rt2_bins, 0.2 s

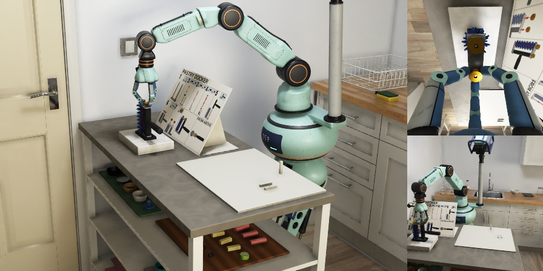R 596 -159 1052, 0 0 -100, -85 52 0, 25, tips 0 -20 147, 18 10 147, -18 10 147. Base. Camera 1498 1942 1717, -46 -82 -33, -88 48 1

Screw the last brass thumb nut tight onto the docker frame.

0 128 128 128 128 128 116 240 128 130 126 125 127 126 131 127 126 128 128 128
